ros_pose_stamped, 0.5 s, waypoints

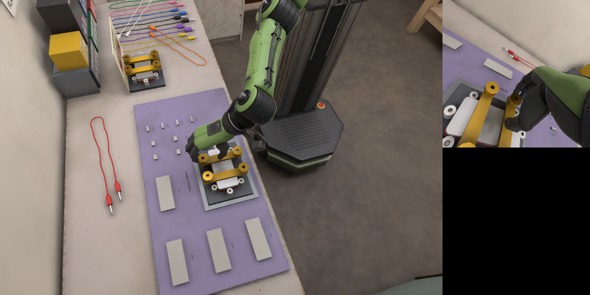R 444 -667 76, -3 -3 -100, -19 -98 4, 50, tips 15 16 124, 22 82 126, 4 80 125, -13 77 121. Base. Camera 795 -738 728, -49 15 -86, 28 96 1
pose: {position: {x: 0.4441, y: -0.6671, z: 0.0765}, orientation: {x: 0.995, y: -0.096, z: -0.012, w: 0.018}}
gripper: {position: 0.0498}
thumb: {thumb_x: 0.0150, thumb_y: 0.0159, thumb_z: 0.1244}
index: {index_x: 0.0216, index_y: 0.0815, index_z: 0.1259}
middle: {middle_x: 0.0042, middle_y: 0.0799, middle_z: 0.1254}
ring: {ring_x: -0.0126, ring_y: 0.0771, ring_z: 0.1212}
base: {forward: 0.0000, left: 0.0000, turn_left: 0.000}

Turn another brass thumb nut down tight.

pose: {position: {x: 0.4775, y: -0.6881, z: 0.0793}, orientation: {x: 0.995, y: -0.091, z: 0.041, w: -0.012}}
gripper: {position: 0.0465}
thumb: {thumb_x: 0.0151, thumb_y: 0.0163, thumb_z: 0.1244}
index: {index_x: 0.0206, index_y: 0.0769, index_z: 0.1257}
middle: {middle_x: 0.0041, middle_y: 0.0768, middle_z: 0.1251}
ring: {ring_x: -0.0125, ring_y: 0.0775, ring_z: 0.1214}
base: {forward: -0.0001, left: 0.0000, turn_left: 0.000}
